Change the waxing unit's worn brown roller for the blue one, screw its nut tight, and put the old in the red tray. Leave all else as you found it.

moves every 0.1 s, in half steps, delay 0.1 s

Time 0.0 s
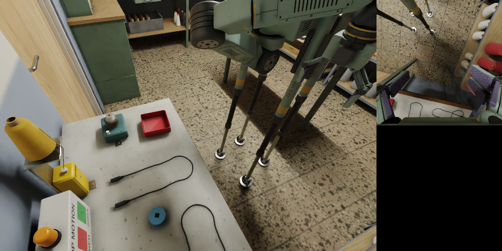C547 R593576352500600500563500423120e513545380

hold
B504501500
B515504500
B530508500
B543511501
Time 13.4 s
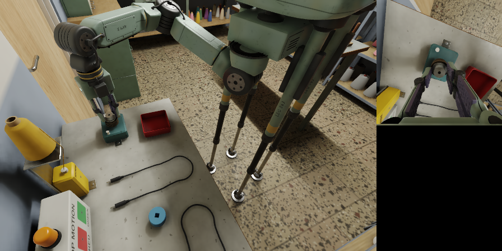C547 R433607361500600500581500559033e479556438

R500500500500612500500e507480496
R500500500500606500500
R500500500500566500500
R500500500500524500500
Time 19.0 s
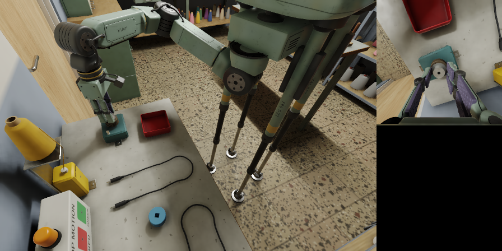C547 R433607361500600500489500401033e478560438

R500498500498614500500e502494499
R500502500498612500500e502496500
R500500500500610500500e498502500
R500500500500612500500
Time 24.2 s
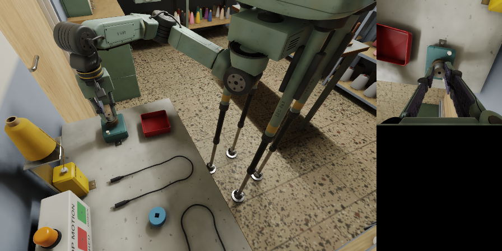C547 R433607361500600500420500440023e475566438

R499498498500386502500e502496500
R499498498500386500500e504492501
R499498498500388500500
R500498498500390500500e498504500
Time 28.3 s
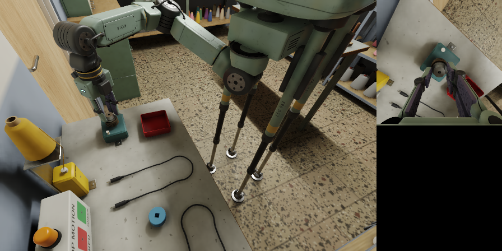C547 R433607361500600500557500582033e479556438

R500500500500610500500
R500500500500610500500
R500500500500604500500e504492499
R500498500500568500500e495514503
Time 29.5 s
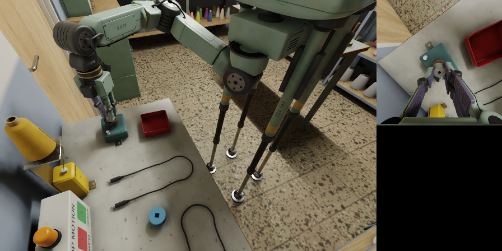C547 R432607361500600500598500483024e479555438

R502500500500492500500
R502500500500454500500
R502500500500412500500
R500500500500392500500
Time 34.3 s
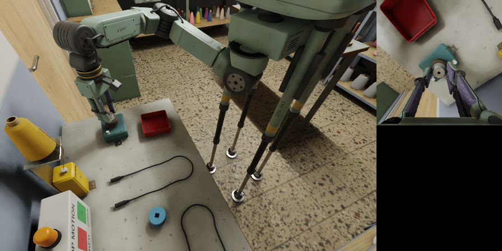C547 R433607361500600500459500409033e477560438

R502500500500596500500e504494501
R500500500500592500500
R500502500500556500500
R500500500500522500500
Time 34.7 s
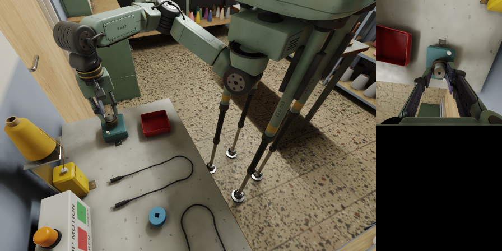C547 R433607361500600500410500456033e479556438

hold
R498500500500500500480
hold
hold
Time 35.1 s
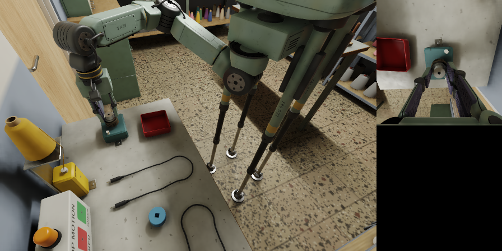C547 R432607361500600500406500466033e479555438

hold
hold
hold
hold
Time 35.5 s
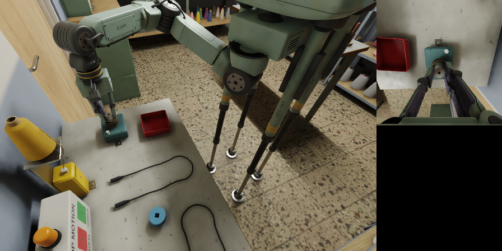C547 R433607361500600500406500466024e479555437

hold
R500500500500460500500
R500498500500420500500
R500498500500402500500
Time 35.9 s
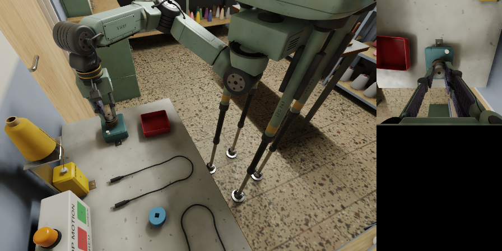C547 R433607361500600500410500456023e479556438

R500498500500404500500
R500496500500404500500
R500496500500404500500
R500496500500404500500
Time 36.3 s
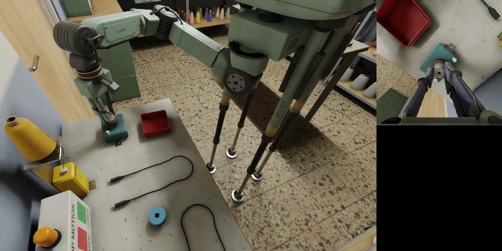C547 R433607361500600500462500407023e476563438

R500496500500404500500e500500500
R500494500500402500500e502490499
R500494500500404500500
R500494498500404500500
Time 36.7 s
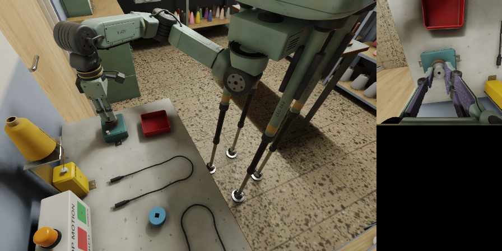C547 R433607361500600500533500406023e476565438

R500494498500408500500
R500492498500442500500
R500494500500478500500
hold
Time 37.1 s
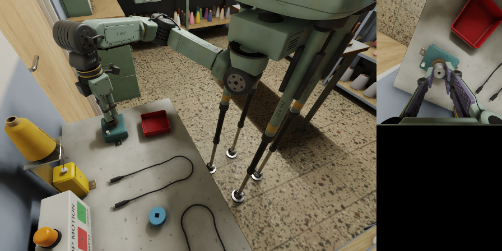C547 R433606361500600500580500440023e474569438

hold
hold
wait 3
R502500500
hold
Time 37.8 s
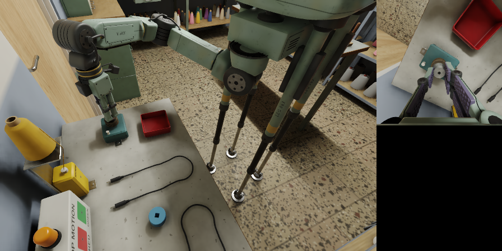C547 R433606361500600500581500442023e474569438

hold
hold
R500484498
R507472489
R527478466
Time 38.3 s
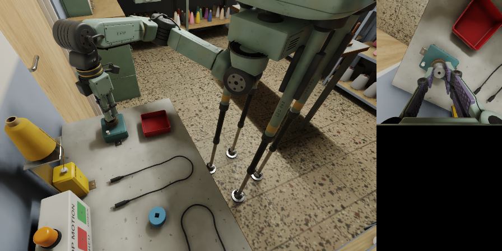C547 R433605361500600500581500442023e474568438

R546492442
R555500429
R556506426
R552524433
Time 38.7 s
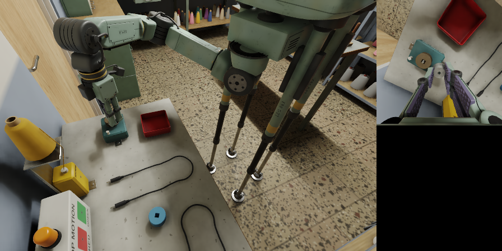C547 R441602350500600500581500442023e472565432

R543544443
R529564460e486522482
R516572477e491526496
R508570492
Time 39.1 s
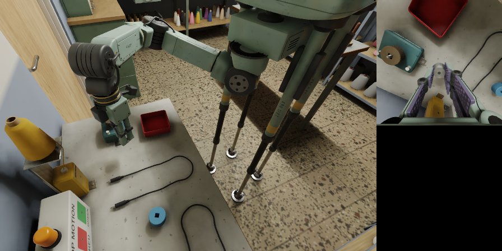C547 R450611338500600500581500442023e468567424

R502558499
R500542502
R500522502
R500510500
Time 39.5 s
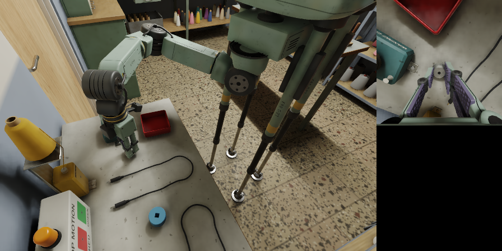C547 R451624337500600500581500442023e467573425

R500502500
hold
hold
R500500500500500500512
hold
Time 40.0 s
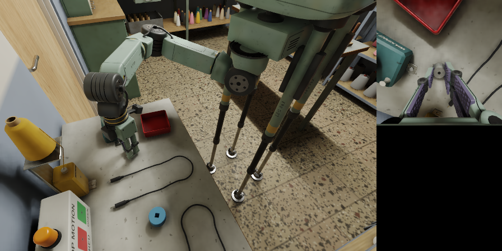C547 R451625337500600500581500442023e467573425

hold
hold
hold
hold
R500490500
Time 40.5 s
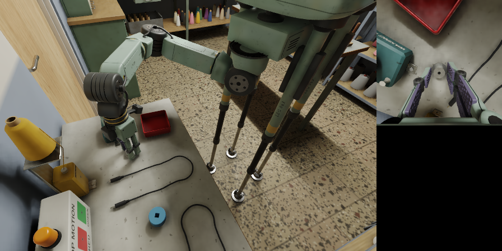C547 R451625337500600500581500442035e467573425

R500470500
R498446501
R497426503500502500500
R488418515500506500500
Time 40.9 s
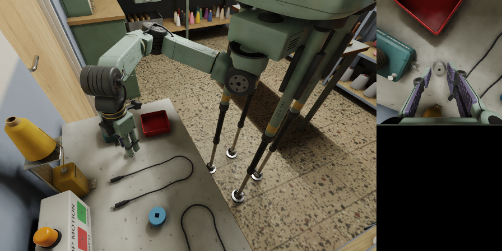C547 R451619337500600500581500442035e467571425

R475424533500510500500
R458440553500516500526
R445468571500522500500
R438490581500524500500
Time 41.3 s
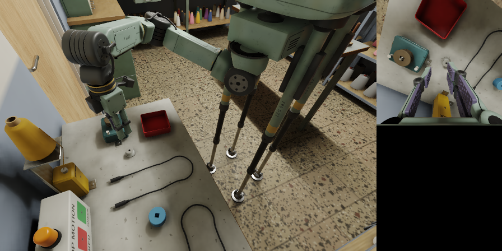C547 R446603344500600500577500436036e471564428

R437506583500526500500
R451526562502520500500
R473546534502510500500
R492554508
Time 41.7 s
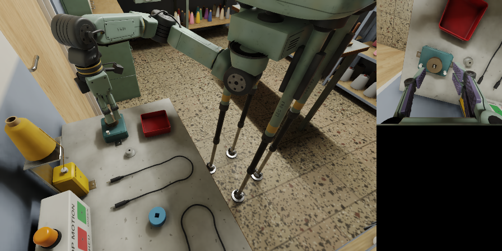C547 R434604360500600499564500423062e475566437

R498548501
R500532500500502500500
hold
hold
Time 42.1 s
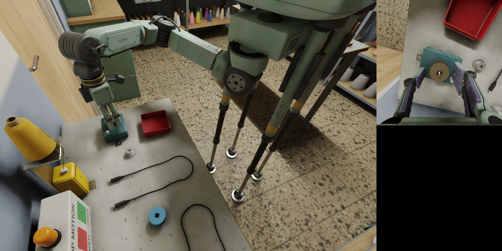C547 R433613361500600500563500423061e474571439

hold
R500500500500500500476
hold
hold
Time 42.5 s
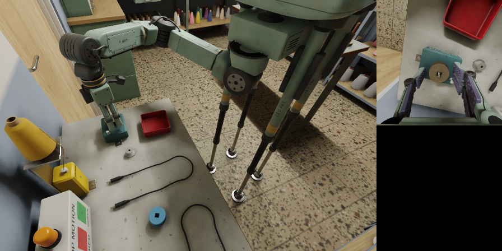C547 R433613361500600500563500422059e474571439

hold
hold
hold
hold
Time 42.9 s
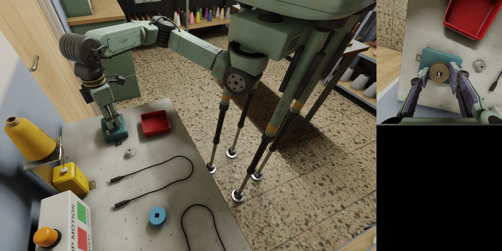C547 R433613361500600500563500422042e474571439

R500500500500500500492
hold
hold
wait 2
R500482500500500500504
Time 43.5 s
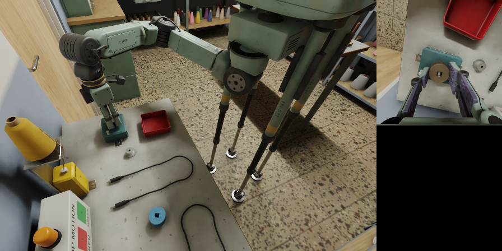C547 R433613361500600500563500422042e474571439

R500462500
R502444500e506466493
R508438502
R537448507
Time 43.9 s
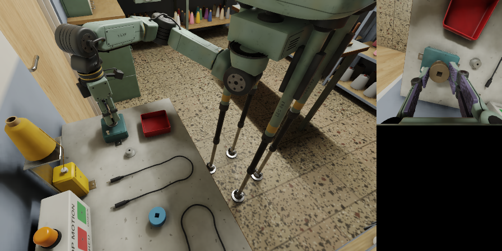C547 R433607361500600500563500422042e475567438

R569468513
R592484519
R602494520
R606502521
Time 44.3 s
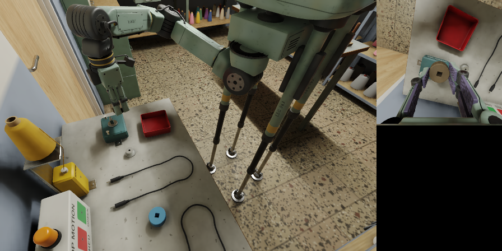C547 R445598364499600500563500422042e480563443

R600510521e537498542
R584534517
R561556511
R531558506
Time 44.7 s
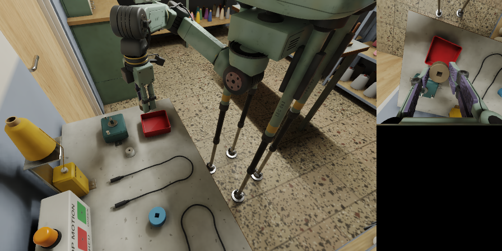C547 R466601368499600500563501422042e487563453

R512546503
R502524500
R500508498
hold
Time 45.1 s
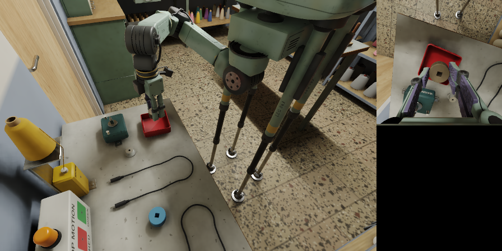C547 R470611369500600500563500422042e488568455

R500500500
R500502500
R498518500
R497536497
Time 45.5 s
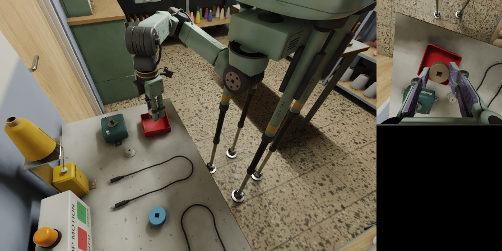C547 R470612368500600500563500422042e488568455

R497548497
R498550500
R500540500
R500528500e501506502
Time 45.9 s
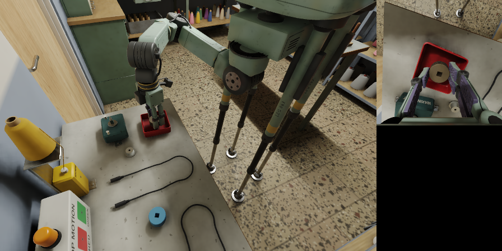C547 R469622368500600500563500422042e487573456

hold
R500502500
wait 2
R500502500500500500510
hold
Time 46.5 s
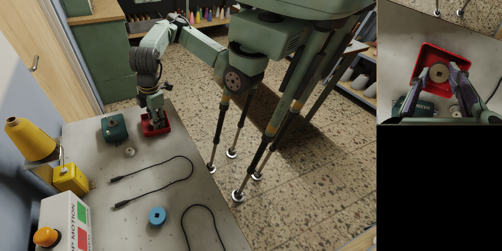C547 R469624368500600500563500422042e487574456

hold
hold
hold
hold
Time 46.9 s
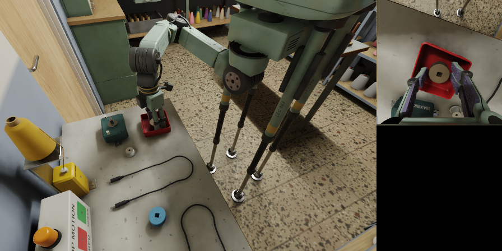C547 R470624368500600500563500422052e487574456

R500490500
R500472500
R500448498
R501430494
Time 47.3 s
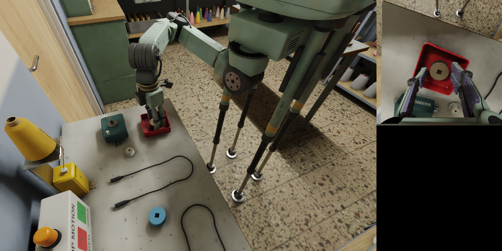C547 R469620368500600500563500422052e487573456

R503424480
R505428458
R509448432500500500514
R512472412e460456424
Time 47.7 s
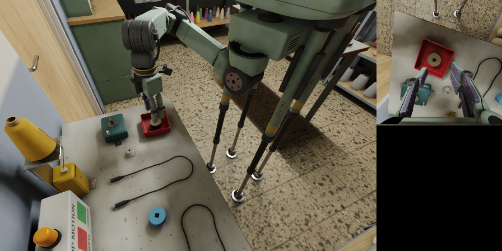C547 R470605362500600500563500422052e485564450

R515488401e457458411
R515498401e459470409
R516500399e463476404
R514502396e470478401
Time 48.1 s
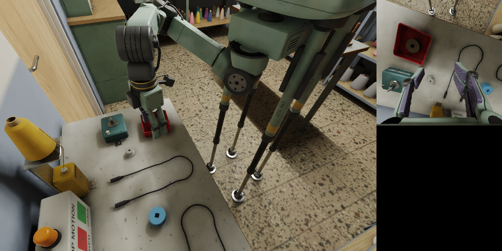C547 R473602341500600500563500422066e476556432

R515502394e465500396
R516502399e463520396
R516502399
R516500399
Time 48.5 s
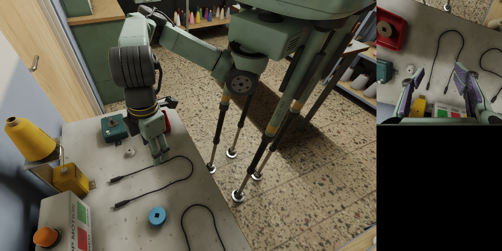C547 R477602319500600500563500422066e468555410

R514500398
R514500396
R512510404
R511524416
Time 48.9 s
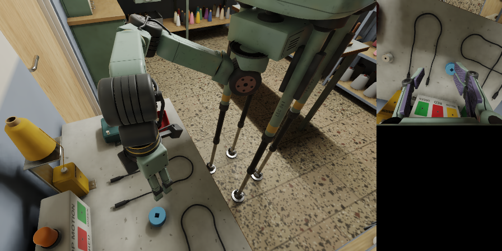C547 R480602297500600500563500422066e467554387

R508536438
R504540468
R500532492
R500516502
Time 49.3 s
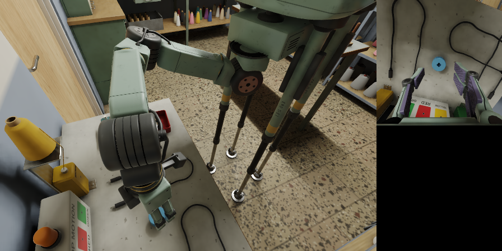C547 R481610286500600500563500422066e468557374

hold
hold
R496518499500498500491
R495538497
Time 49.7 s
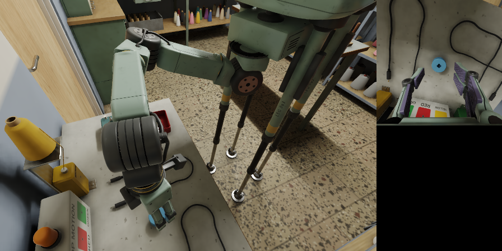C547 R481611286500600500563500422066e467558375

R497550497
R497554497
R498548500
R500534500
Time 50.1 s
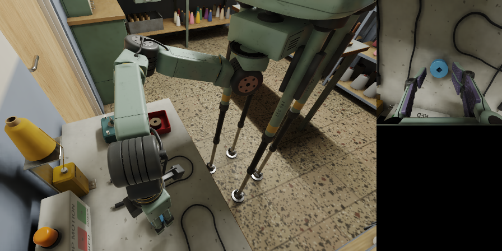C547 R480622285500600500564500423057e466563374

R500518500
hold
hold
R500498500500502500480
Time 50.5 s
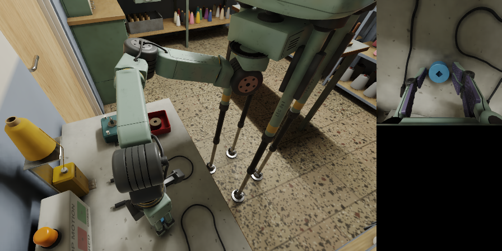C547 R480625285500600500564500423057e465565374

hold
R500500500500500500500
hold
hold
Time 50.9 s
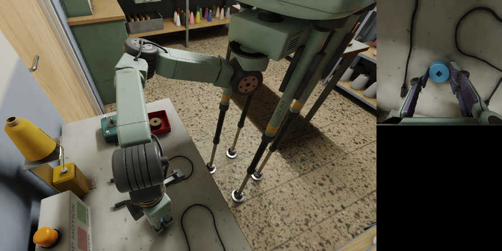C547 R480625285500600500563500423043e465565374

hold
hold
R500500500500500500492
hold
hold
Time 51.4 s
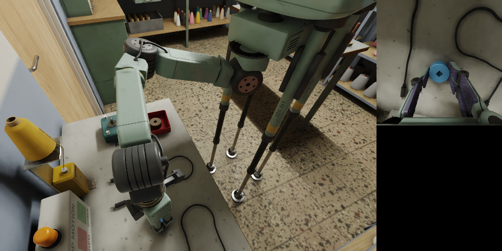C547 R480625285500600500563500423042e465565374

hold
hold
R500480500
R500456502
R497432505500502500500
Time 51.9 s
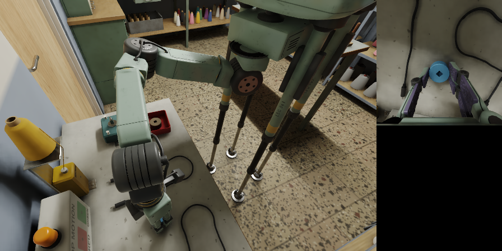C547 R480624285500600500563500423042e465565374

R491418512500506500500
R482418530500512500500
R471426548500518500500e509458546
R458444566500526500500e506466566
